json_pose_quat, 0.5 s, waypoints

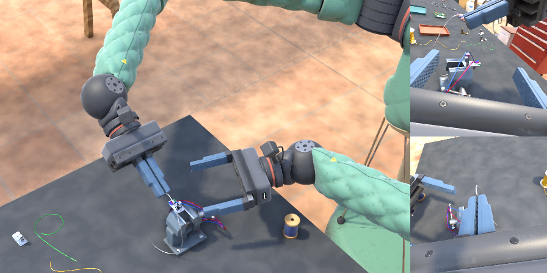R 865 -218 943, 13 86 -49, 99 -11 6, 2. L 783 -192 904, 83 -54 -11, -54 -84 0, 110. Camera 1305 327 1724, -52 -51 -68, -70 72 0
{"right": {"position": [0.865, -0.218, 0.943], "rotation": [0.319, -0.634, -0.585, -0.393], "gripper": 0.002}, "left": {"position": [0.783, -0.192, 0.904], "rotation": [0.188, 0.715, -0.213, 0.638], "gripper": 0.110}}

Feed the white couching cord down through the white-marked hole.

{"right": {"position": [0.828, -0.230, 0.922], "rotation": [0.401, -0.574, -0.520, -0.489], "gripper": 0.006}}
